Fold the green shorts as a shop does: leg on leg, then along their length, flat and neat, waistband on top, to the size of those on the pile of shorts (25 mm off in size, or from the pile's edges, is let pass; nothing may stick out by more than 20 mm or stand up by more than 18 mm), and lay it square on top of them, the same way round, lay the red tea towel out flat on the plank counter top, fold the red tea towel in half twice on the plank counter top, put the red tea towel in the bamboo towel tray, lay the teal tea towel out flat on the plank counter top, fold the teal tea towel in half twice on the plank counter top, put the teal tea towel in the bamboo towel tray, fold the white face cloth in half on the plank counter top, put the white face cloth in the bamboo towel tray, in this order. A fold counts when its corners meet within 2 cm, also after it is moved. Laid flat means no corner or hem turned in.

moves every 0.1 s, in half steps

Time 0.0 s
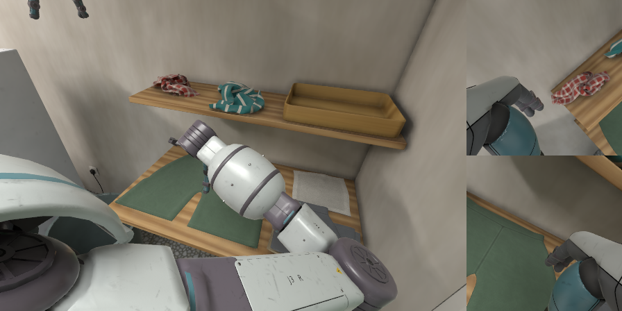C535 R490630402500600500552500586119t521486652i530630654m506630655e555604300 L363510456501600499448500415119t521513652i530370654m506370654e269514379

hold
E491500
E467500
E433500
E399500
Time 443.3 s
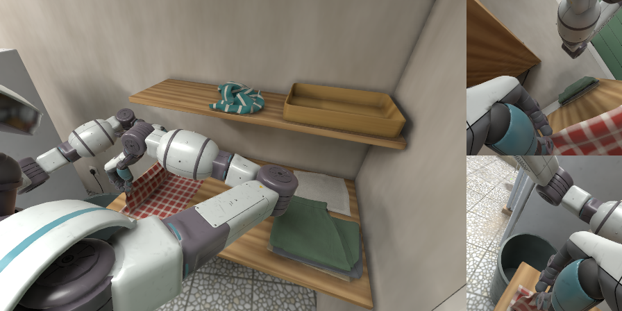C535 R402645403504600499406504533000t521550652i530569654m506568653e531610365 L426647470556580480424560526000t523449652i529429654m506430653e302641412

R528530490 L530526489508498518500
R529530492501500502500 L530528489508500518500
R528530490501500502500 L530528489507500519500
R528530490 L532528489507500519500
R528528490501500502500 L532528489507500519500
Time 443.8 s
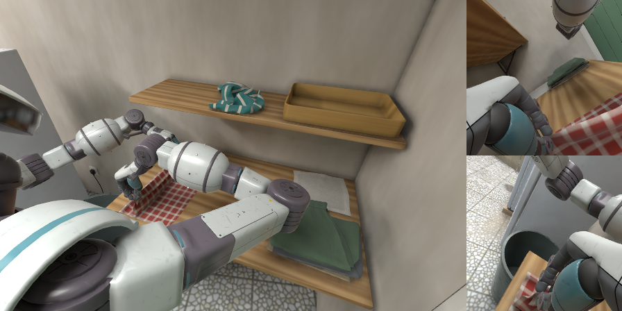C535 R409653401501600499406501533000t521550652i530569654m506568653e538615356 L433655467542590486415544529000t523449652i529429654m506430653e306638415

R528528490e525508464 L532526489507500519500
R528530490501500502500e527508461 L532528489507500519500
R530532489e523508462 L530528489506500517500
R528532490 L532530489506500517500
R528530490 L532528489506500517500
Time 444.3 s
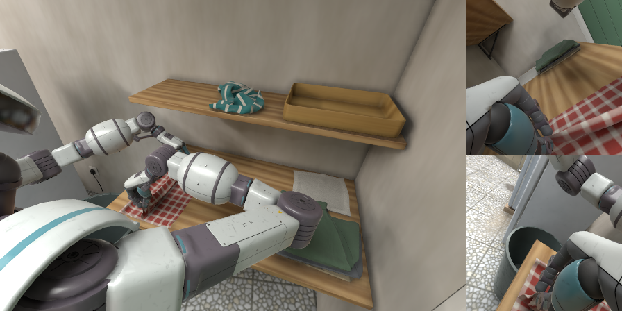C535 R417662398500600500406500533000t521550652i530569654m506568653e544618346 L442663464525596491409527532000t523449652i529429654m506430653e313636419

R528528490 L533526491506500517500
R532526489 L533526491505498515500e529486515
R532522489 L536522488507500514500
R534518488 L536516488507500514500
R533516486 L537514485505500513500
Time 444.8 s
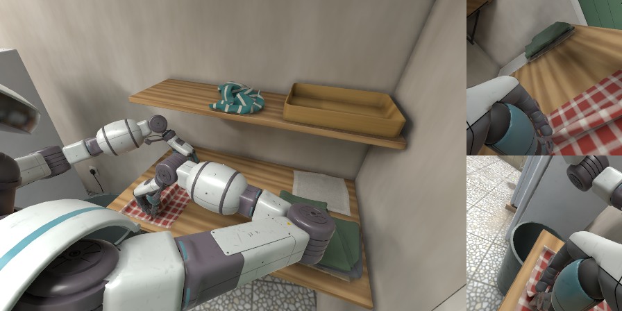C535 R425668395500600500406500533000t521550652i530569654m506568653e549619337 L450669461511599496406512533000t523449652i529430654m506430653e321633423

R536514488 L538512487504500511500
R535510490 L536510488503500509500
R533506491 L534508488503500508500
R526504491 L526504491502500506500
R516504492 L519504493501500504500
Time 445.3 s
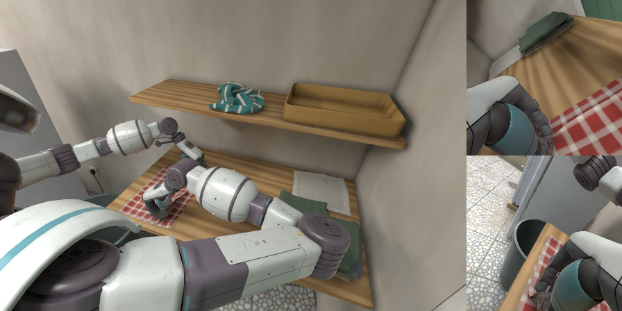C535 R433670392500600500406500533000t521550652i530569654m506568653e554618327 L458672459504600499406504533000t523450652i529430654m506430653e331632425

R509502497 L509500497
hold
hold
hold
hold
R498498501499500498500 L498496501499500496500
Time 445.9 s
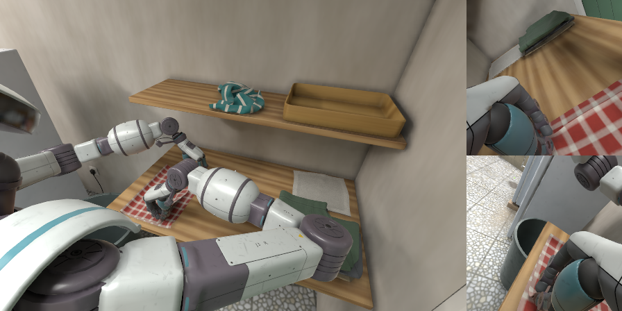C535 R434670392500600500406500533000t521550652i530569654m506568653e554618326 L459672458504600498406504533000t523450652i529430654m506430653e332632425

R498494501498500494500 L496494501497500492500
R496488501497500491500 L494490502495500487500
R494486502496500489500 L492488503494500483500
R492482503495500487500e487480543 L491484505493500479500
R492482503495500485500 L491484503492500477500
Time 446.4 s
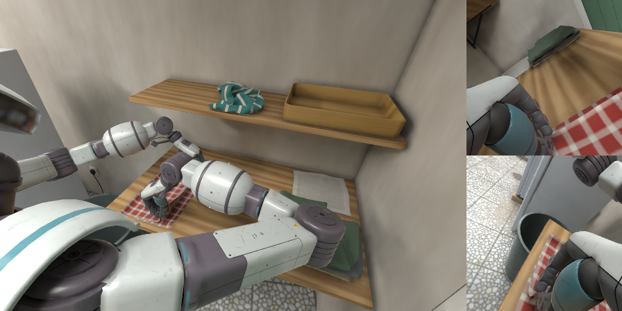C535 R433667392508600497406509533000t521550652i530569654m506568653e552615333 L458669459516599494407517532000t523449652i529430654m506430653e327635423

R492482503494500483500 L492484503492500477500e476520485
R494484502495500485500 L494486502493500479500
R496488501496500489500 L494488502495500485500
R498492501497500492500 L496492501496500489500
R498496501
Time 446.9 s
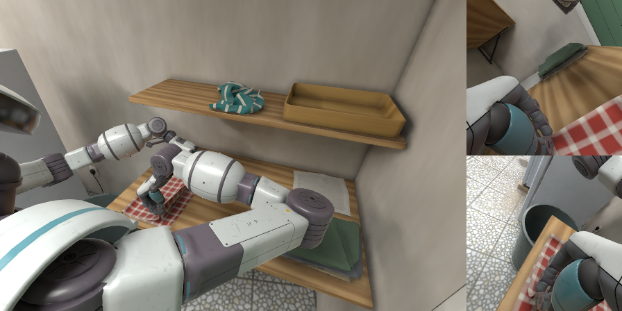C535 R432664393520598493408521532000t521550652i530569654m506568653e548611342 L457665459532594489411534531000t523449652i529430654m506430653e323640420

L500500500
hold
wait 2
R504498499 L504498499499500498500
R508496497499500498500 L506498498498500494500
R509496497498500494500 L508498497497500491500
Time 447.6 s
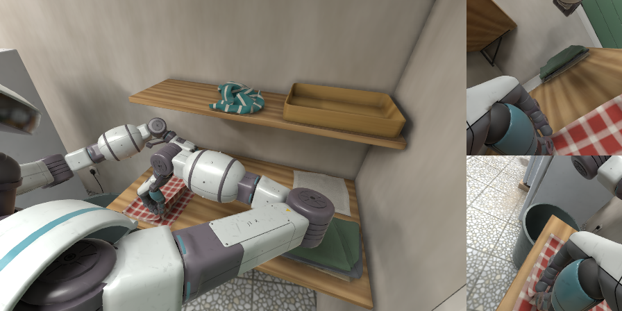C535 R433663393520598493408521532000t521550652i530569654m506568653e549611342 L458665459534593488412536530000t523449652i529430654m506430653e323641419

R508498497498498494500 L508500497496500489500
R504502499 L504504499
R500510500499500498500 L500510500
R498518501 L498516501
R496522501 L496522501
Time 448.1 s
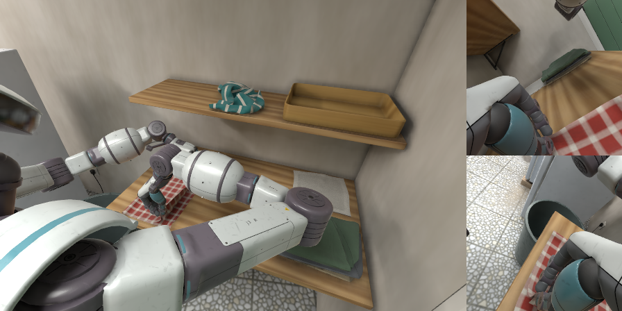C535 R434665392523597492408524532000t521550652i530569654m506568653e548611343 L459667459538591487414541530000t523449652i529429654m506430653e323644417

R494522502 L494522502
R492520503501500502500 L492520503501500502500
R492518503 L492518503501500504500
R491514503501500502500 L491514503502500506500
R489514504501500504500 L489512504502500506500
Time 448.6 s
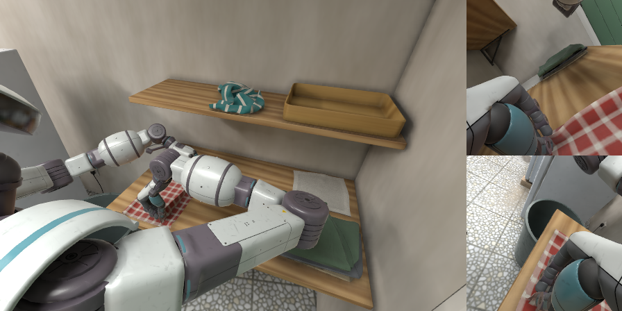C535 R432670393522597492408523532000t521550652i530569654m506568653e547614344 L456672459536593487413538530000t523449652i529430654m506430653e323645416

R487512505 L487512505502500506500
R485512505 L487512505
R485508505503500501500 L487508505501500504500
R489506504 L489506504501500504500
R492504503501500502500e499498503 L492504503e492490503
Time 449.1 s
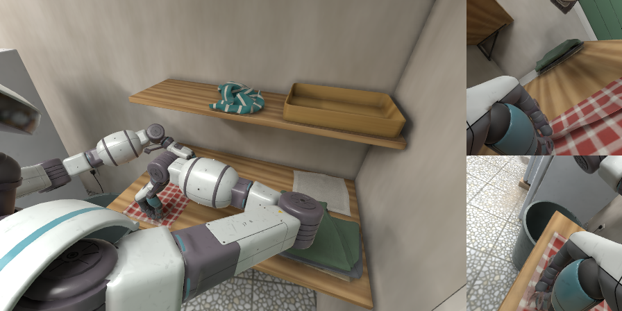C535 R428672394520598493408521532000t521550652i530569654m506568653e545617345 L453674461533594489411535531000t523449652i529430654m506430653e321644416

hold
L498500501
hold
hold
R504500499501500502500 L504500499501500502500
R506500498 L506500498501500504500
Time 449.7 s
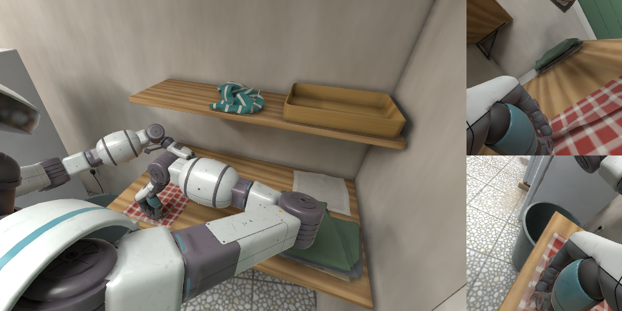C535 R428673394519598493407520532000t521550652i530569654m506568653e545617345 L453674461532594489411534531000t523449652i529430654m506430653e320643417

R509500497501500504500 L509500497502500506500
R511502494501500504500 L513500495503500508500
R514502493502500506500 L515500495503500508500
R515500495502500506500 L517500494503500508500
R517500494502500506500 L517500494503500509500
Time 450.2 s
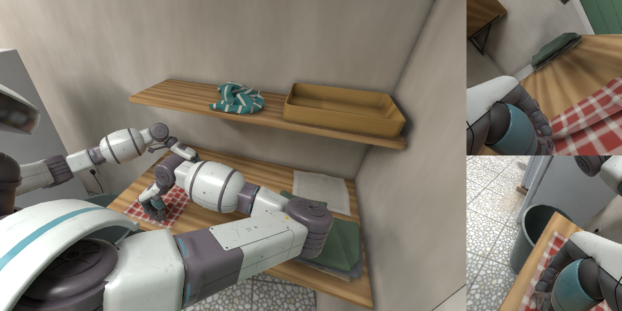C535 R431673393515599495407516532000t521550652i530569654m506568653e548617339 L456674459526596491409527531000t523449652i529430654m506430653e324641419

R517500494503500508500 L517500494503500509500
R517500494503500508500 L517500494504500511500
R517500494503500508500 L517498494504500511500
R515500495503500508500 L517498494504500511500
R513502495502500506500 L513500495503500509500
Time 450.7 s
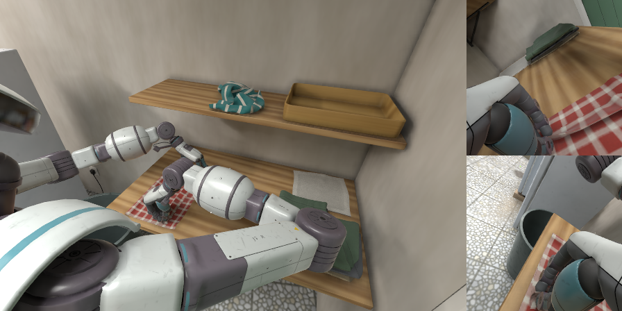C535 R435673392509600498406509532000t521550652i530569654m506568653e553617331 L460674458516599494407517532000t523450652i529430654m506430653e329638422

R511500496499500504500 L512500498503500508500
R508500497499500504500 L508500497
R504500501501500502500 L504500499501500502500
hold
hold
hold
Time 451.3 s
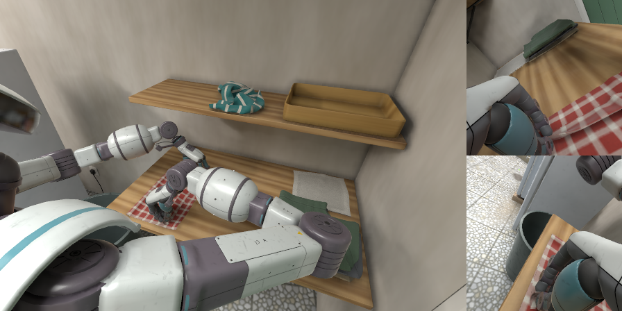C535 R437673391507600498406507532000t521550652i530569654m506568653e554617327 L461674458513599495406514532000t523450652i529430654m506430653e331636423

hold
L502500499
R502500499 L504500499t500494498
R504500499t501504499i500496499m500499500 L506500498t500497499i500504499m500501500
R504500499t500498501i499500500m500502501 L506500498t499503501i501500500m500498501
R504500499t500492501i500505500m500506501 L508500497t499508502i501496501m500496501
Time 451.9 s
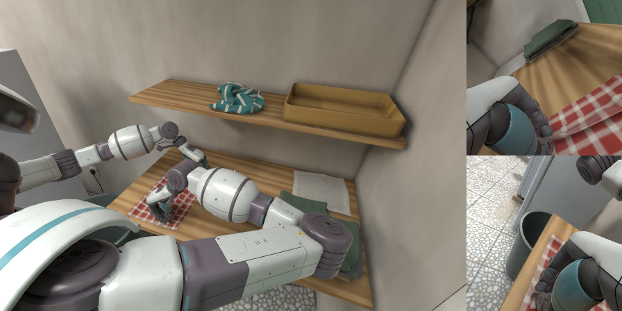C535 R437673391507600498406507532000t521549652i530569654m506569654e554617327 L462674457513599495406514532001t522451652i530430654m506429654e332637423

R506500498t500494501i500503500m500503500 L508500497i500497501m500497501
R508500497t500493500i500505500m500505500 L508498497t499509501i500494501m500495501
R506498498t500497500i500502500m500502500 L506498498t500502500i500499500m500499500
R506498498t500495500i500505500m500505500 L506498498t500504500i500497500m500497500
R508498497t500498500i500502500m500502500 L506500498t500500499i500500499m500500499
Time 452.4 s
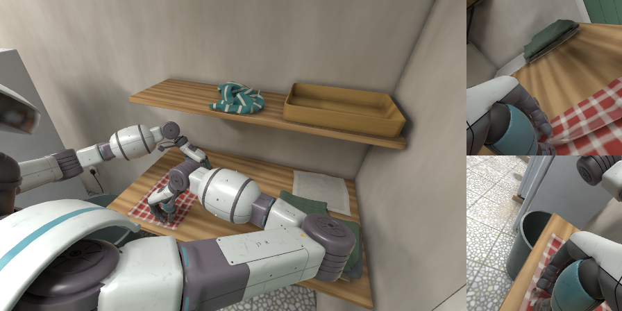C535 R439673391507600498406507532015t521540653i530576654m506576654e555616325 L464674457513599495406514532016t521460653i530424655m506424655e333637423

R508500497t500495500i500505500m500505500 L506500498t500504500i500496500m500496500
R508498497t500498500i500502500m500502500 L504498499t500501500i500499500m500499500
R508496497502500506500t500495500i500505500m500505500 L504496499t500504500i500496500m500496500
R509492497504500511500t500498500i500502500m500502500 L504492499t500502500i500498500m500499500
R513486494505500515500t500495500i500505500m500505500 L504486499t500505500i500495500m500495500
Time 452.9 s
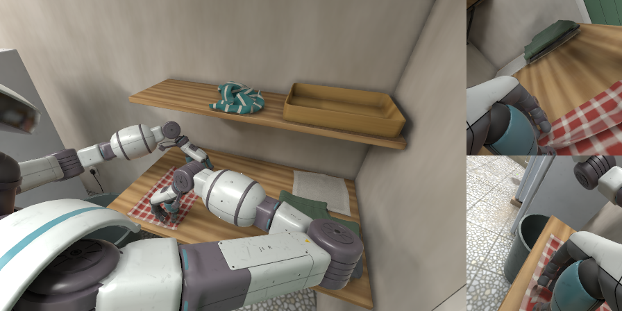C535 R441671390502600500405502532025t521536653i530581654m506581654e557616321 L465673456513599495406514532023t521464653i530420654m506421654e334636423

R513478494505500515500t500498500i500502500m500502500 L504478499t500502500i500498500m500498500
R511470496505500515500t500495500i500505500m500505500 L504472499t500504500i500496500m500496500e499482509
R512466498505500515500t501498500i500502500m500502500e517480462 L502470499t500501500i500499500m500499500
R512466498505500515500t501495500i500505500m500505500 L500470500t500504500i500496500m500496500
R511468496505500513500t500497500i500502500m500502500 L500472500t500502500i500499500m500498500
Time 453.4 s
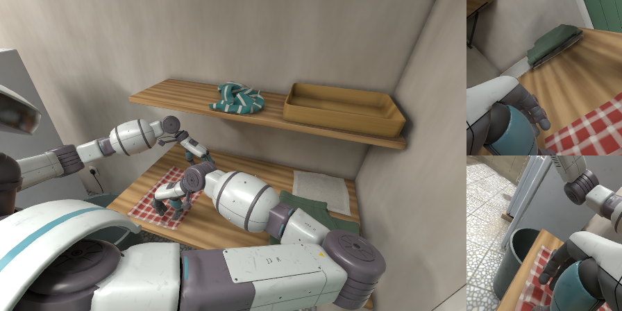C535 R443663389488599505406487532037t522530653i530587654m506587654e561612310 L466666456513599495406514532032t521468653i530415654m506415654e334633425

R508476497502500512500t500495500i500504500m500504500 L500476500t501505500i500496500m500496500
R506482498501500508500 L500482500t501506500i500494500m500494500
Lm500495500
Rm500501500 Lt500503500
hold
R500500500
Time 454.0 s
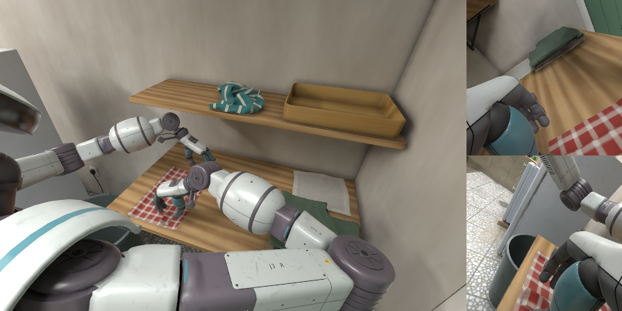C535 R444660389484599505407483532044t521526653i530590654m506590654e563611306 L466663456513599495406514532045t521474653i530409654m506409654e334631426

R502500499 L497500499
R518500502500502500500 L484500497500496500500
R536500507501504502500m500499500 L464500493499494498500t500499500i500501500m500501500
R558500509501508502500t500503500i500499500 L439500489501490497500
R574500512501510502500t500501500i500500501 L423500485499488498500
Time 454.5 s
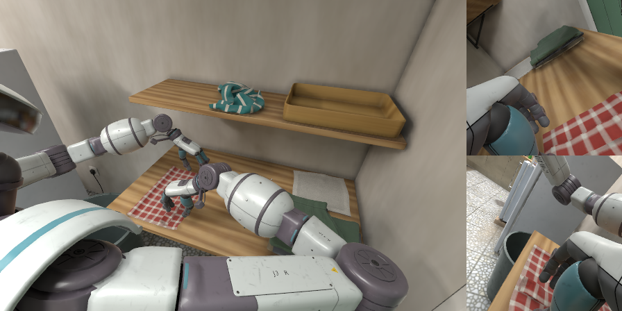C535 R453660390483598506408482536042t521527653i530590654m506590654e564609300 L457663455514599497405515527043t522474653i530410654m506410654e326633424

R584500517501512504500t500501500 L413498481499484496500t500497500e397500472
R586500523503514503500t500504500i500497500m500498500 L410500478499482496500t500494499i500503499m500502499
R584502528503514501500t500499500i500498499m500500501e506480458 L413500475499482496500t500501500i500499500m501500500
R576502531501514502500t500503500i500496499m500499500e505480471 L420502471499484496500t500498500i500502500m500501500
R567502536501514502500t500499500i500499500m500499500 L432502469499482496500t500501501i500499501
